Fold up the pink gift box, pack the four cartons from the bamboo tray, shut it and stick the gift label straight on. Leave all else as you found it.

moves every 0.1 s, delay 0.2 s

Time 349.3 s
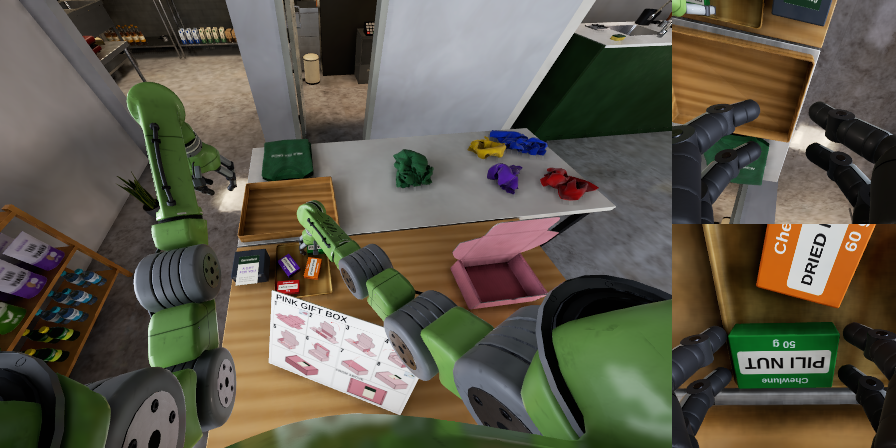C552 R481700375499600508401500487084t518451647i518551647m482551647r482449647e517610306 L418607373498597524404504472035t518526646i518474646m482474647r482526646e436583292

Ri500496500m500496500
Ri500496500m500496500r500504500
Ri500496500m500496500r500504500
Ri500501500m500500499r500499500
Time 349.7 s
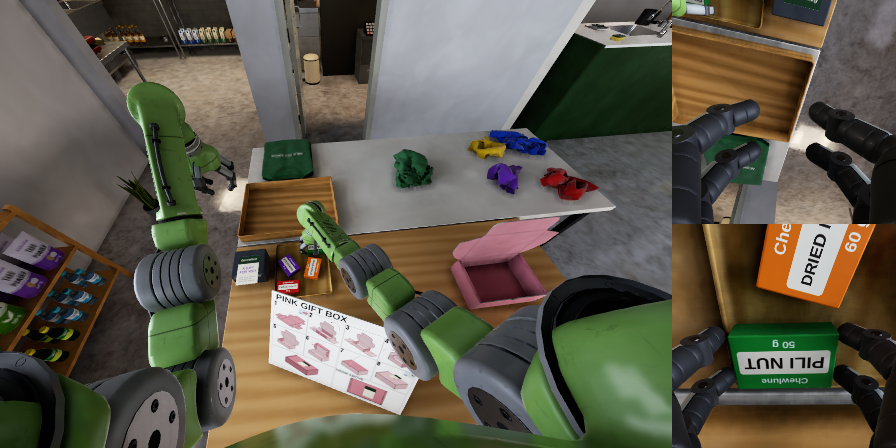C552 R481700375499600508401500487083t518448647i518547647m482547647r482452647e517610306 L418607373498597524404504472035t518526646i518474646m482474647r482526646e436583292

Rt500506500i500495500m500495500r500505500
Rt500510499i500490499m500490499r500511499
Rt500512499i500485499m500485499r500515499
Rr500515499
hold
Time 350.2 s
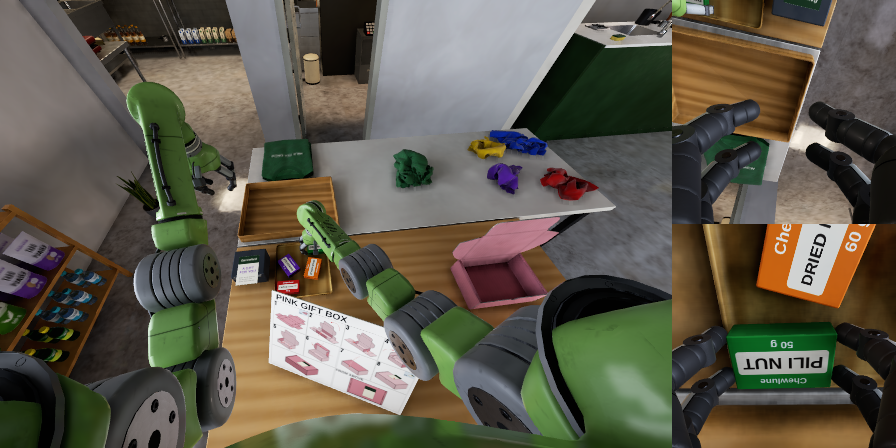C552 R481700375499600508401500487077t518452647i518545647m482545647r482453647e517610306 L418606373498597524404504472035t518526646i518474646m482474647r482526646e436583292

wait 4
R501494499
R501484499
R501471499
R502458498e505498493
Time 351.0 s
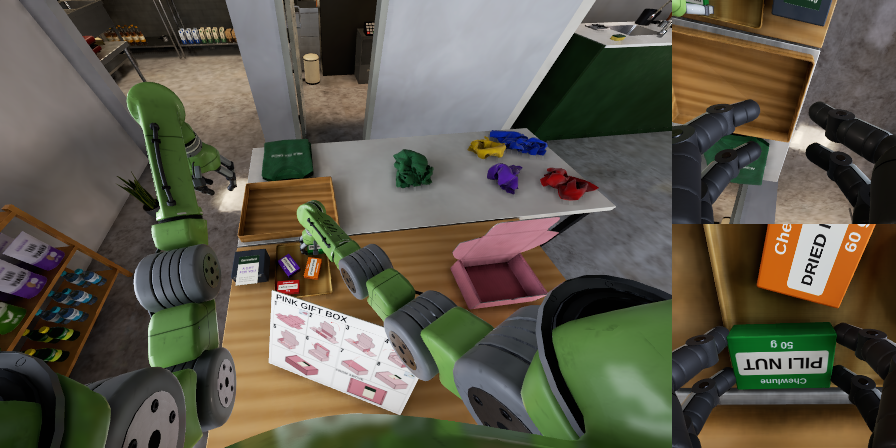C552 R481699375499600508401500487075t518453646i518544647m482544646r482454647e517610306 L418607373498597524404504472035t518526646i518474646m482474647r482526646e436583292

R510453498500500501500
R523455499
R537463499499500502500
R547472500499500503500
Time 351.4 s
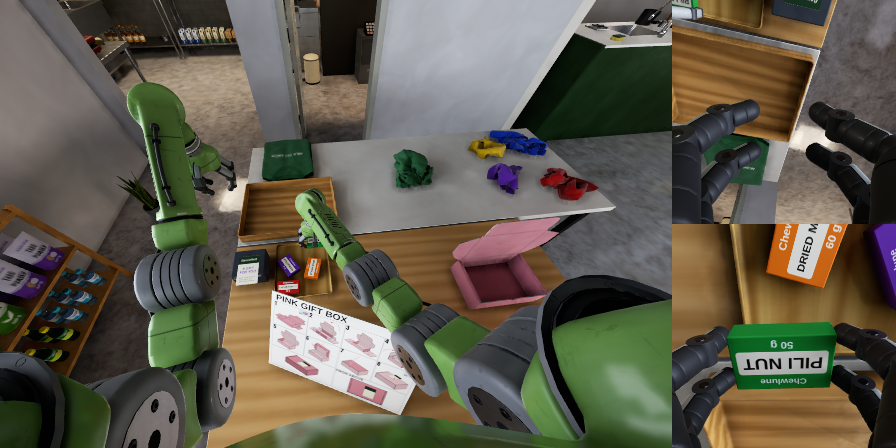C552 R482684375499600509401500487075t518453646i518544647m482544646r482454647e520610302 L418607373498597524404505472035t518526646i518474646m482474647r482526646e437583292

R553479500499500503500
R555481499499500503500
R555482499499501503500
R554482499499501503500
